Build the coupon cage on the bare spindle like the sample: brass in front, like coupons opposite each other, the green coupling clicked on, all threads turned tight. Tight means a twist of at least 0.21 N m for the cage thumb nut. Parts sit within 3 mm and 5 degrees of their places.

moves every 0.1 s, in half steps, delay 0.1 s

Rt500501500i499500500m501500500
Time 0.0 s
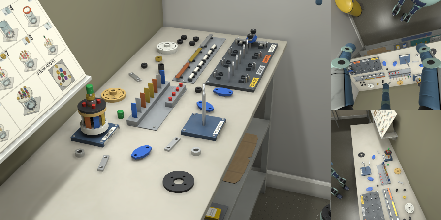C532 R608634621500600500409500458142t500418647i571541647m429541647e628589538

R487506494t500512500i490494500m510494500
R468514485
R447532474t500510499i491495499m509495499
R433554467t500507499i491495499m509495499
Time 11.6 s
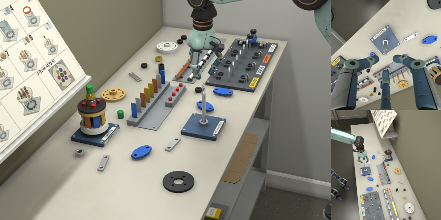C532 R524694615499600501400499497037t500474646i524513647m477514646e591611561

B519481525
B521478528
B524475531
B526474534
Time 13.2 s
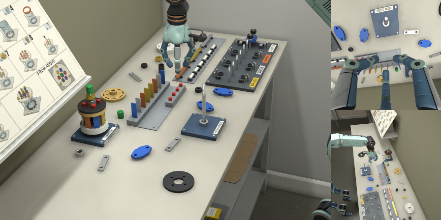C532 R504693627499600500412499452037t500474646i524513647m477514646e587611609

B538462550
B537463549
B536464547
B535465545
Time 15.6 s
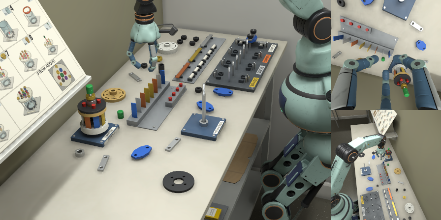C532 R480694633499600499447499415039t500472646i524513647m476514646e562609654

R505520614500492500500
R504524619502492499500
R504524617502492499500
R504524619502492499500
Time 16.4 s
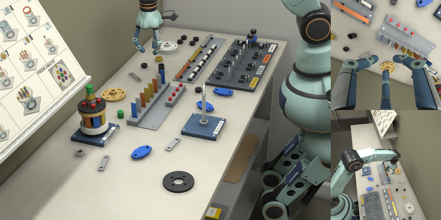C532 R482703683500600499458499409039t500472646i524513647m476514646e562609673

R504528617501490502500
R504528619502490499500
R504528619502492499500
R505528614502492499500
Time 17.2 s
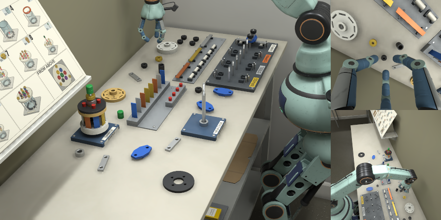C532 R484715734500600500471500404039t500472646i524513647m476514646e556622697

R506530612502492499500
R504530606503492501500
R504524585
R502518559
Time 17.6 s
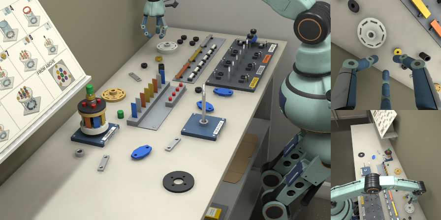C532 R485722759500600500477500403039t500472646i524513647m476514646e553636710

R501510530
hold
R500498500
hold
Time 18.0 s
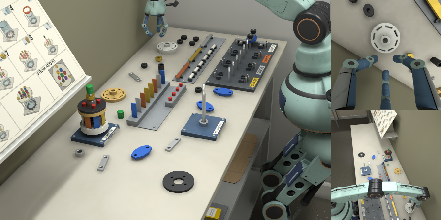C532 R485724767500600500477500403039t500472646i524513647m476514646e553642715

hold
hold
R498500501
hold
hold
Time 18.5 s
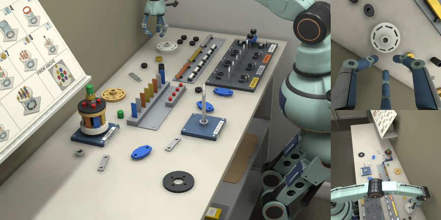C532 R485724767500600501477500403039t500472646i524513647m476514646e553642715

hold
R522508506
R543518515
R550528517
R545538515
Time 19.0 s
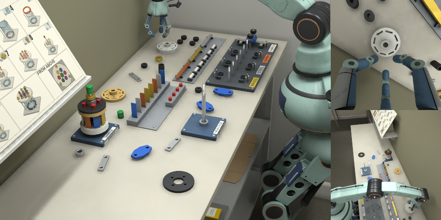C532 R490726768500600500477500403039t500472646i524513647m476514646e555639716

R527544509
R508542503
R500534500
R500526500t500504500i495497499m504498500
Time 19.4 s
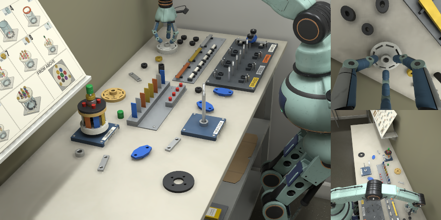C532 R496734770499600500477500403039t500472646i524513647m476514646e556638717

R500514500
R500506500t500504500i495497499m504498500
Rt500504500i496498500m504498500
Rt500504500i496498500m504498500
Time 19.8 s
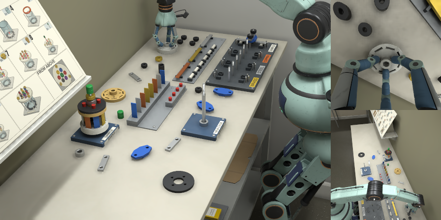C532 R496738770500600500477500403031t500476646i519511646m479512646e555640718

Rt500504500i501500500m504498500
Rt500504500i501501500m504498500
Rt500503499i495497498m504498498
Rt500510495i484491492m514492492
R500496500t500517491i476486486m522486485
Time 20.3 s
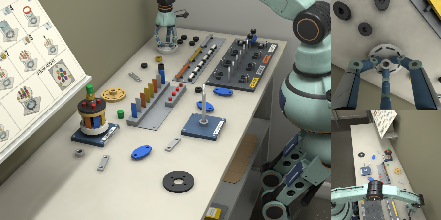C532 R496738770500600501477500403024t500480646i518510646m484510647e555640718

R500472500t500514493i481489489m519489489
R500442496500498500500t500514493m519489489
R505422470500496500500t500516492i479488488m521488487
R509414441500490500500t500518490i477487485m523486485
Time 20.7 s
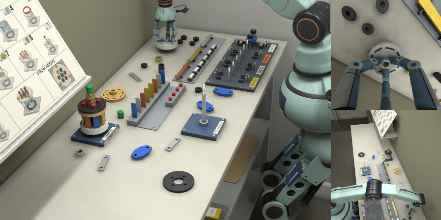C532 R496731770500600501478500403021t500481646i516509646m484509646e556637717

R515422412500482500500t500519490i475486484m524486484
R519440396499474498500
R519450385499470498500
R519456380499470498500
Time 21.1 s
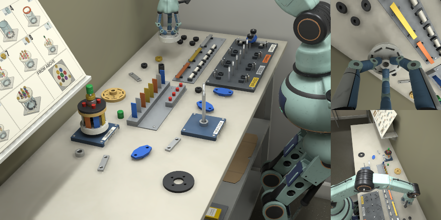C532 R499716750500600501493501400021t500481645i516509646m484509646e562619705

R520460382497470499500
R521462380497470499500
R520464378498470501500
R520466378500470500500
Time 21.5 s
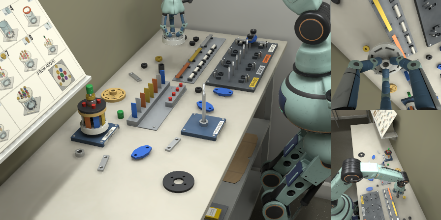C532 R503708724500600501515501401021t500481645i516509646m484509646e570605690

R521468380499470498500
R521470380497470499500
R521472380497470499500
R521474380497470499500
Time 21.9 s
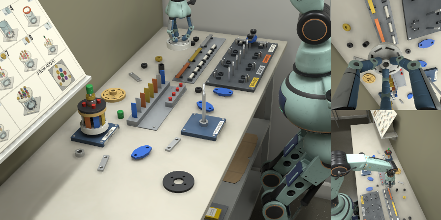C532 R508701698499600501537501407021t500481645i516509646m484509646e580597677

R522474377499470498500
R522474377499470498500
R521476375498470501500
R522478377498470501500
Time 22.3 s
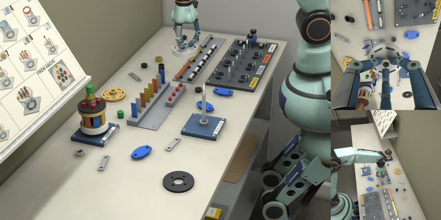C532 R513696671500600501557501418021t500481645i516509646m484509646e588592669

R522478377497470499500i476486484m524485484
R523480374497470499500
R522484377497470499500
R523486379497472499500
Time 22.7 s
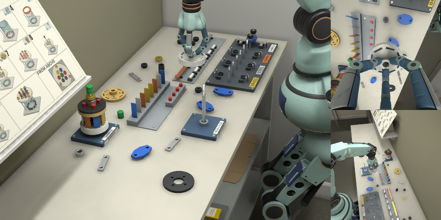C532 R518692644500600501574501433021t500481646i516509646m484509646e593590664

R523490381497480499500
R524496387498488501500
R521504408
R517508435
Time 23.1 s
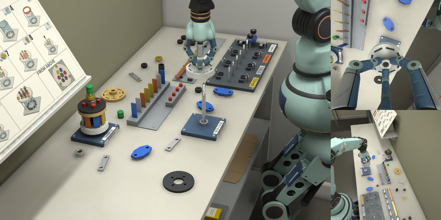C532 R523690620499600501582501443021t500481646i516509646m484509646e592591658

R509506464
R502502488
hold
hold
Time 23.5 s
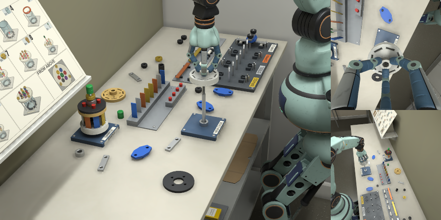C532 R525692613499600500582501443021t500481646i516509646m484509646e591592655

R498502501499498498500
R497506499501498497500
R497518499
R500532500
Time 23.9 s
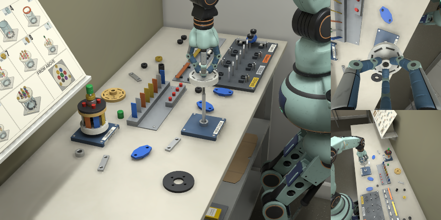C532 R525693613501600500583500444021t500481646i516509646m484509646e590592655

R501540502
R500544500t499519490i477485484
R500542500
R500534500
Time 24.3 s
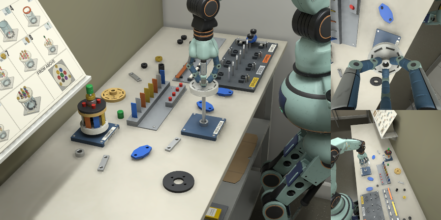C532 R525702613501600501583500444021t500481646i516509646m484509646e587594653

R500520500
hold
hold
hold
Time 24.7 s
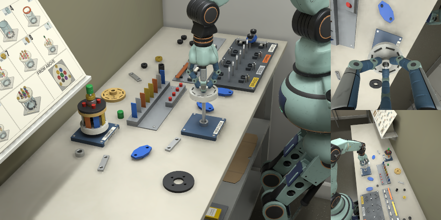C532 R525706613501600501583500444021t500481646i516509646m484509646e584595651

hold
R500516500
R500534500
R500546500
R500550500
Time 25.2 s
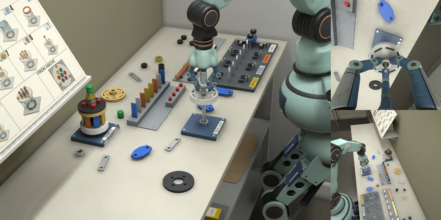C532 R525710613501600501583500444021t500481646i516509646m484509646e583596650

R500552500
R500550500
R500542500
R500534500
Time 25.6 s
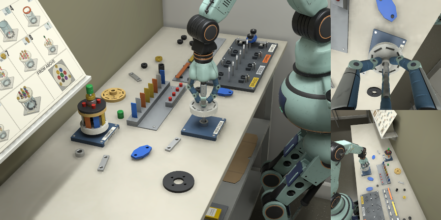C532 R524721613501600501583500444021t500481646i516509646m484509646e577600647

R500520500
hold
hold
Rt499515493i482489489m518488489
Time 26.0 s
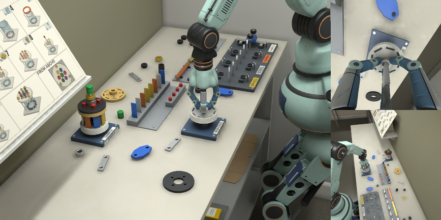C532 R524726613501600501583500444021t500481646i516509646m484509646e575602646

R500498500t500505498i493496497m506496497
R500496500t500499500i501500500m499500500
R500492500t500497500i503501500m498502500
R500470500t500496500i503502500m497502500
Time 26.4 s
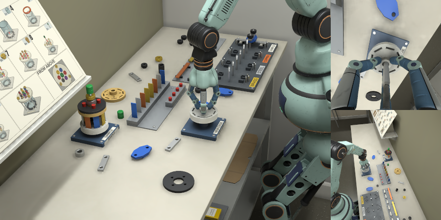C532 R524726613501600501583500444023t500480646i517509646m483509646e575601646

R500444500t500497500i503502500m496502500
R502418499t500498500i503502500m496502500
R502398499t500498500i503502500m497502500
R500386500
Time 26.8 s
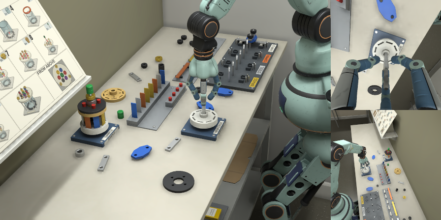C532 R525715613500600500583500444031t500476646i520511646m479511646e580597649

R499392507502504499500
R488418535502514499500
R478454565500524500500
R469490590500530500500
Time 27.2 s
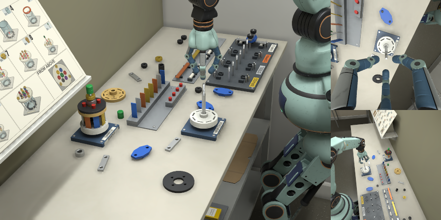C532 R524693616500600501580501440035t500474646i522513646m478513646e590592656

R466514604500532500500
R465528611500534500500
R466532608502534499500
R465536611503536501500
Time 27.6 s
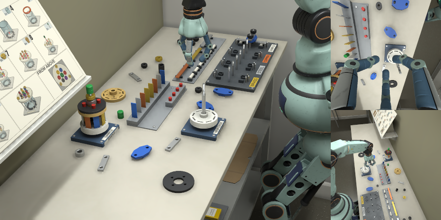C532 R517693637500600500564500423035t500474646i523513646m478513646e590591661

R464538609503534501500
R466542608501534502500
R465544607501534502500
R464544605503534501500
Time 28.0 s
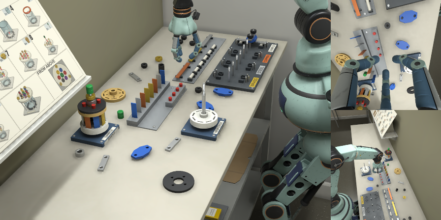C532 R509702661500600500541500409035t500474646i523513646m478513646e583594666

R464544605503534501500
R464546603503534501500
R464548605500534500500
R464550603500534500500
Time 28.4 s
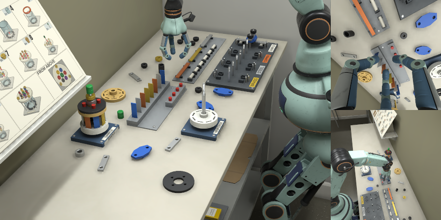C532 R502711684500600500517500401035t500474646i523513646m478513646e573600673

R463550601503534501500
R465550596503532501500
R467548589503530501500
R470542570501524502500
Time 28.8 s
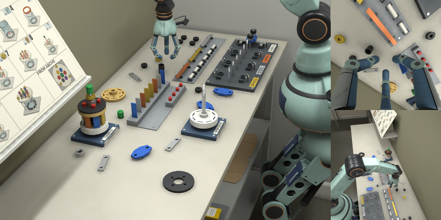C532 R494722706500600500491500400035t500474646i523513646m478513646e562610684

R477532550501518502500
R487516527503510501500
hold
R499500498
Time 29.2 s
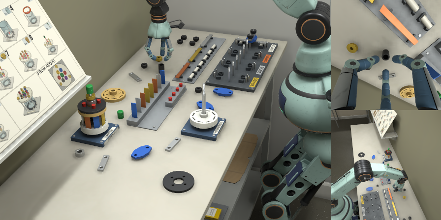C532 R489729718500600500478500403035t500474646i523513646m478513646e556618690

R501500497500500500500
R500502500
R500514500
R502526499
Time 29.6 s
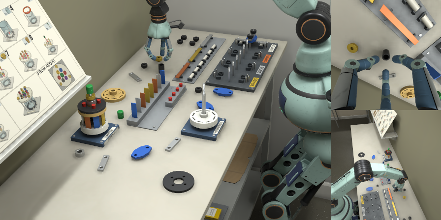C532 R489729718500600500477500403035t500474646i523513646m478513646e556618690

R502534499
R500534500
R500530500
R500522500t500504500i496498500m503498500
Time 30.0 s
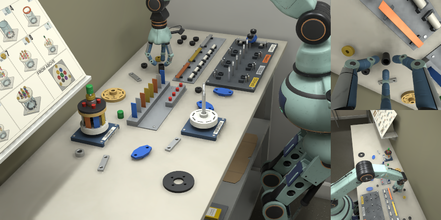C532 R489735718500600500477500403035t500474646i523513646m478513646e554621691

R500512500
R500506500t500504500m503498500
Rt500504500i496498500m504498500
Rt500504500
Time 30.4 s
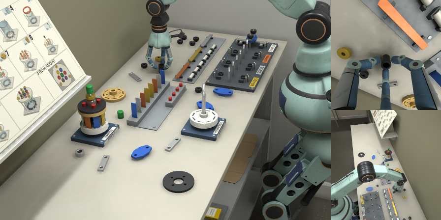C532 R489738718500600500477500403028t500478646i519511646m480511646e553623691

Rt500504500i496498500m504498500
Rt500504500i496498500m504498500
Rt500499500i499500500m501500500
Rt500503498i495497497m505497497
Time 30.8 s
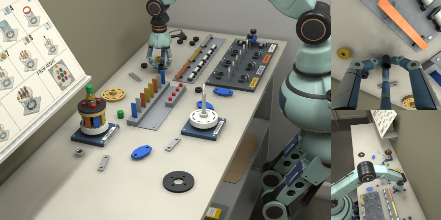C532 R489739718500600500477500403021t500482647i516510647m483509647e553623691

R499496498t500508496i490494494m510494494
R499474498t500511495i487492493m513493493
R500450496
R509428473t500509496
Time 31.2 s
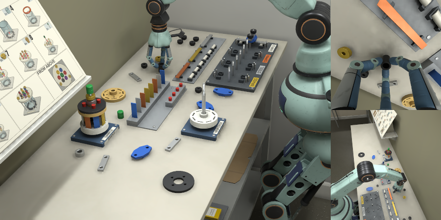C532 R489736718500600500477500403019t500483646i515509646m484508646e553622691

R519420445
R526422421
R530432408
R532442403
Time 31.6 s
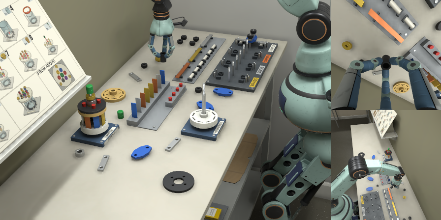C532 R493720707499600501477501403019t500483646i515509646m484508646e562610684

R533446400
R534450396
R535454393
R536458395497498499500
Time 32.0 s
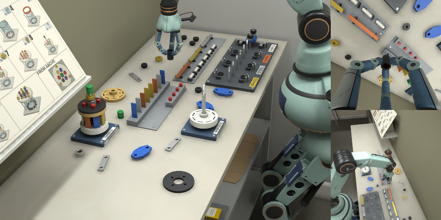C532 R500708685499600501477501403019t500483646i515509646m484508646e573600673

R535460393
R536462391
R536464391
R536468391
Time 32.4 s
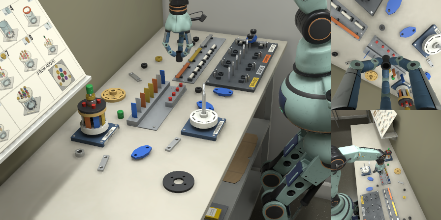C532 R508699662499600501478500402019t500483646i515509646m484508646e583594666

R537470388
R536472386
R536478391
R537486393
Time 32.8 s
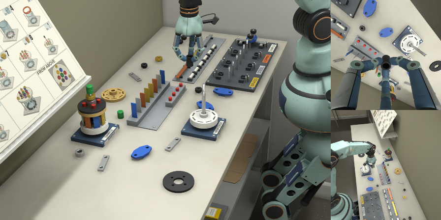C532 R516693638499600501478500402019t500483646i515509646m484508646e590591661

R536492395
R528502418
R520512442
R508512471i489492494m512495494
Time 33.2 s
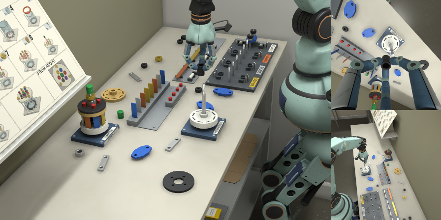C532 R523691617500600501478501402019t500483646i515509646m484508646e591591656

R501504491
R500500500
hold
hold
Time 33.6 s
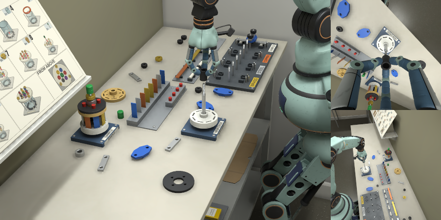C532 R525692613500600500478500402019t500483646i515508646m485509645e590592655

hold
R500504500
R501510502501500497500
R501524502
R500538500
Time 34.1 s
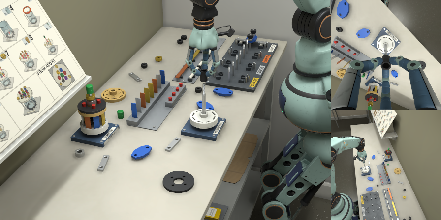C532 R525693613501600500478500402019t500483646i515508646m485509645e590592655

R500552500
R500560500
R500564500
R500562500
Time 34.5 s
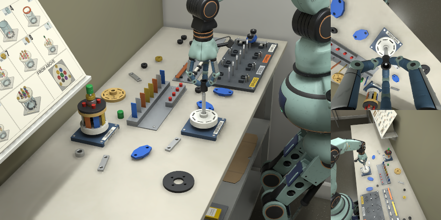C532 R525704613501600500478501402019t500483646i515508646m485509645e585594652

R500562500
R500562500
R500554500
R499540498
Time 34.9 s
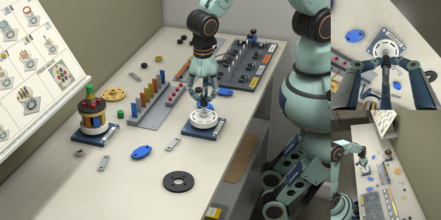C532 R525718613501600500478501402019t500483646i515508646m485509645e579598649

R500524500
hold
hold
hold
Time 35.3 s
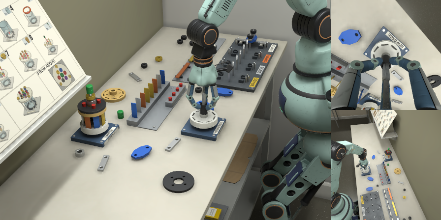C532 R524724613501600500478501402019t500483646i515508646m485509645e576600647

R500498500t500505498i494496497m506497497
Rt500501500i499500500m501500500
R500498500t500498500i502501500m498501500
R500494500t500496500i503502500m497502500
